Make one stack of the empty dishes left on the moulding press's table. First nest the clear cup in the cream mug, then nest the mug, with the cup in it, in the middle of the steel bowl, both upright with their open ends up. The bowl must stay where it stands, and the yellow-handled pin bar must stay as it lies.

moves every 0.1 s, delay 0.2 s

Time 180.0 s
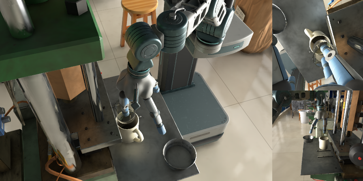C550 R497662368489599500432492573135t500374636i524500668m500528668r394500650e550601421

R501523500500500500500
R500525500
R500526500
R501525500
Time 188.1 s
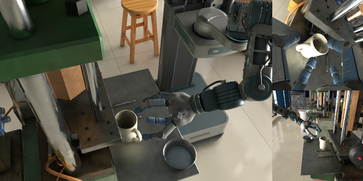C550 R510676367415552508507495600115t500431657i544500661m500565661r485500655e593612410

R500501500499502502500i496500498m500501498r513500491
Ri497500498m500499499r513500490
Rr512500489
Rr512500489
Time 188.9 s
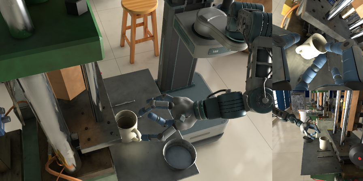C550 R510677366412545512514500599119t500431657i537500657m500569658r515500634e594617406

R473508503498505491500r503500493
R475507503499504492500r502500494
R480507503499503494500r501500494
R484508502r501500494
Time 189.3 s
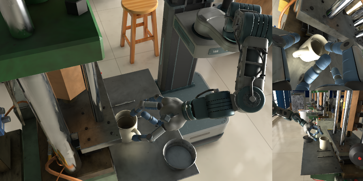C550 R502680367417554516519500598119t500431657i537500657m500569658r523500623e586618405

R486509503r501500495
R488509503r500500495
R490508503r500500495
R493505502r500500495
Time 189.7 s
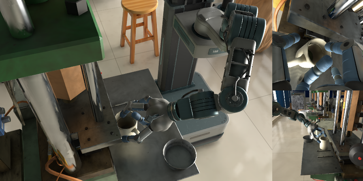C550 R495683368421558518522500598119t500431657i537500657m500569658r524500616e580619404

R497502501500500499500r500500495
Rr499500495
R499500500r499500496
Rr499500496
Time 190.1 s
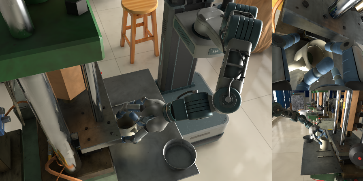C550 R492685369421559518522500598119t500431657i537500657m500569658r525500609e578620404

Rr499500495
Rt500523500m500483500r499500494
Rr499500494
Rm500484500
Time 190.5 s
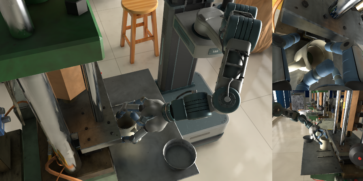C550 R492685369421559518522500597118t500432658i537500657m500569658r524500603e578620404

Rm500487500r500500499
Rt500505499m500488500
Rt500506499m500489500
Rt500507499m500489500
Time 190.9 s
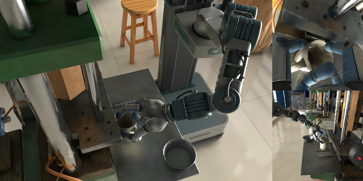C550 R492685369421559518522500598078t500453658i537500657m500550658r523500598e578620404

Rt500508499m500488499
Rt500509499
hold
Rt500510498
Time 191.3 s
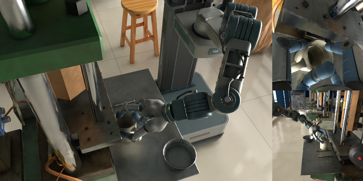C550 R492685369421559518522500598073t500454658i537500657m500546659r523500599e578620404

Rt500510498
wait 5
R500499501
R502494501
R505489502
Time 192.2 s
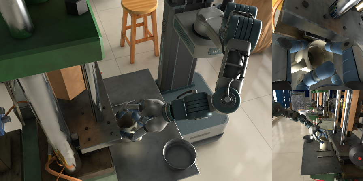C550 R492685369421559518522500598073t500455658i537500657m500547660r523500599e578620404

R515485503
R524483505499498500500
R528474500499493497500
R527466493498488495500
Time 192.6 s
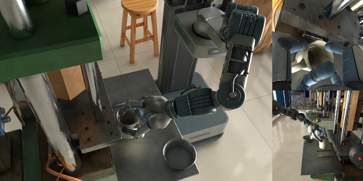C550 R496681370421559518522500598073t500456658i537500657m500548660r523500599e580617406

R529471484498484493500
R535482477498483493500
R541492471498483493500
R542497469497484493500
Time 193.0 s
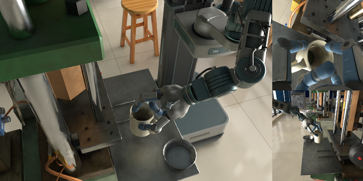C550 R508670366424565502503501600073t500456658i537500657m500548660r523500599e589605416

R541499470497484493500
R538500473498485493500
R529500479499489495500
R519499486499493497500
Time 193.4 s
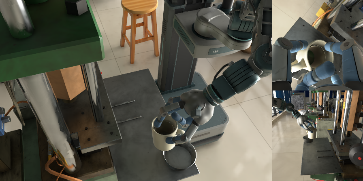C550 R528670351434573481478506597073t500456658i537500657m500548660r523500599e597599422

R509499493499496498500
R503499498
hold
hold
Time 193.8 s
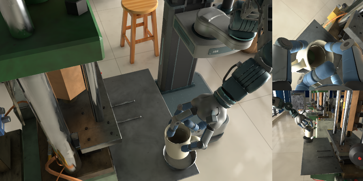C550 R533670347438574476472507596073t500456658i537500657m500548660r523500599e599598423

R500506500
R501514499
R501521498
R501522499
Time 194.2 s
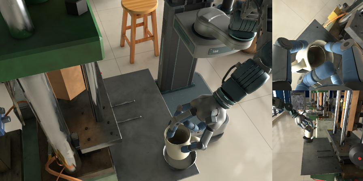C550 R533672347438575476472507596073t500456658i537500657m500548660r523500599e598598423

R500519500
R500516500
R500512500
R500509501
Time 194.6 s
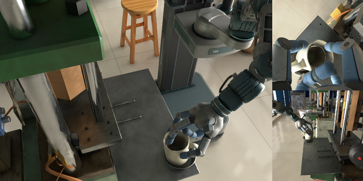C550 R533681347438574476472507596073t500456658i537500657m500548660r523500599e598601420

R500504501
hold
R499503500
hold
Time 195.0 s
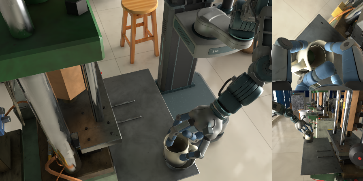C550 R534683347438574475471508596073t500456658i537500657m500548660r523500599e598603419

hold
Rt500474500i511500500m500517500
Rt500470501
Rt500470500i511500500m500517500
R499501500t500475496i508500500m500517499
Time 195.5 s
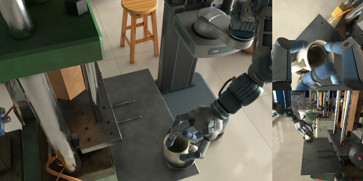C550 R533684347438574476471507596087t500446659i541500658m500552660r523500599e598603419

Rt500491498m500516498
Rt500499499m500512498
Rt500505501
Rt500504501
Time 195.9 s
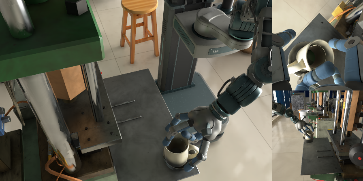C550 R533684347438574476472507596134t500418656i550500658m500570660r523500599e598603419

hold
hold
R504494502
R509487503
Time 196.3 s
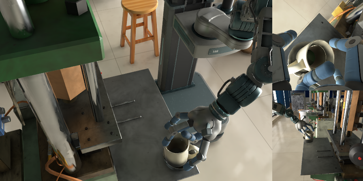C550 R533684347438575476472507596135t500423657i551500658m500577658r523500599e598603419

R515476506
R519469508
R521462508
R520458507
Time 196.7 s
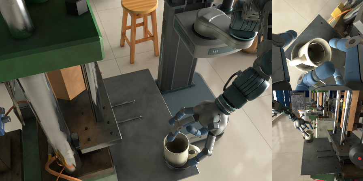C550 R537677348438574475471508595135t500423657i551500658m500577658r523500599e600600422

R518455506
R516455506
R513457505
R511462504
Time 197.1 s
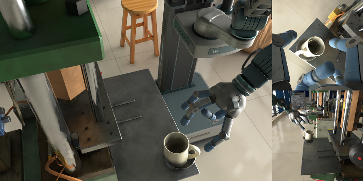C550 R546660352438574475471508595135t500423657i551500658m500577658r523500599e606594429

R508471503
R506481502
R503491501
hold
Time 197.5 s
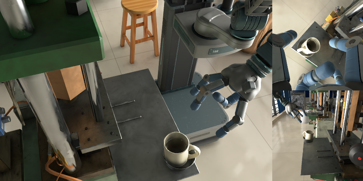C550 R550644353438575475471508596135t500423657i551500658m500577658r523500599e608591433

hold
hold
hold
hold
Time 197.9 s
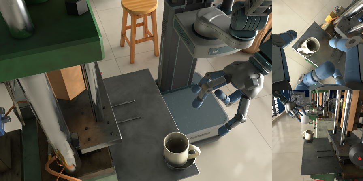C550 R550644353438575476472507596135t500423657i551500658m500577658r523500599e608591432

hold
hold
hold
hold
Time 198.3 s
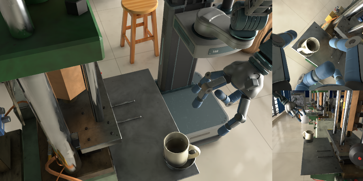C550 R550644353438575476472507596135t500423657i551500658m500577658r523500599e608591432

hold
hold
hold
hold
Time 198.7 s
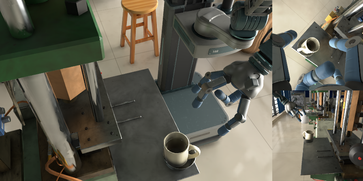C550 R550644353438575476472507596135t500423657i551500658m500577658r523500599e608591432

done
